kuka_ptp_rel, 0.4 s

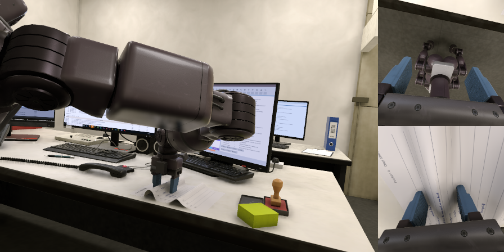R joints 98 66 -75 98 81 -76 56, 727 -215 13, 0 0 -100, 0 -100 0, 52. L joints 119 62 -57 132 -74 100 -81, 525 83 275, 0 0 -100, 0 -100 0, 94. Torso joints 89. Camera -80 -614 294, 92 38 -8, 38 -92 8

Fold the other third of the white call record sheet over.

R: PTP_REL {A1 0.62, A2 0.65, A3 0.62, A4 0.72, A5 0.83, A6 -1.09, A7 0.01}
R: GRIP(42.3)
L: PTP_REL {A1 -0.10, A2 0.04, A3 -0.01, A4 0.11, A5 -0.02, A6 -0.07, A7 0.04}
